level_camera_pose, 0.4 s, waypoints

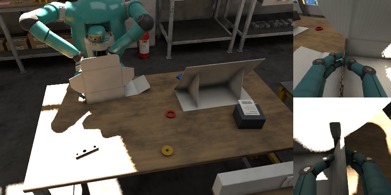R -350 860 1002, 19 66 -72, -96 -4 -29, 22, tips 0 -27 145, 12 12 147, -12 12 147. L -145 850 1094, 33 45 -83, -93 0 -37, 0, tips 0 9 145, 12 -4 146, -12 -5 147. Base. Camera 902, 0 66 75, 100 0 0
R412715500519566428404496471022t500500500i500500500m500500500 L464712523533545417407500463000t500500500i500500500m500500500 B500500500

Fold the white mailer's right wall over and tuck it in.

R413716500519566428404497471000t500516495i500488495m500488494 L465714523535542416408502462000t500478488i500517491m500518490
